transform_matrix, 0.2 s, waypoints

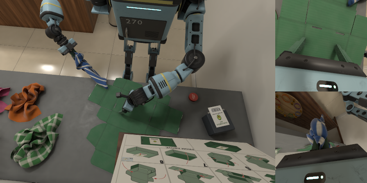R 235 -407 39, 28 57 -77, -89 46 1, 5. L 517 -60 18, -11 -41 -90, -96 26 0, 99. Base. Camera 858 29 896, -44 -2 -90, -10 99 3
right matrix: -0.358 -0.890 0.282 0.235 -0.687 0.456 0.566 -0.407 -0.633 0.009 -0.774 0.039; gripper: 0.005
left matrix: -0.237 -0.965 -0.113 0.517 -0.871 0.263 -0.415 -0.060 0.430 0.000 -0.903 0.018; gripper: 0.099
base: 0.000 0.000 0.000

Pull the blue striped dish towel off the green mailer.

right matrix: -0.360 -0.889 0.281 0.238 -0.687 0.457 0.565 -0.407 -0.631 0.010 -0.776 0.039; gripper: 0.000
left matrix: -0.244 -0.962 -0.121 0.516 -0.875 0.273 -0.401 -0.060 0.419 0.008 -0.908 0.000
base: -0.001 0.000 0.000
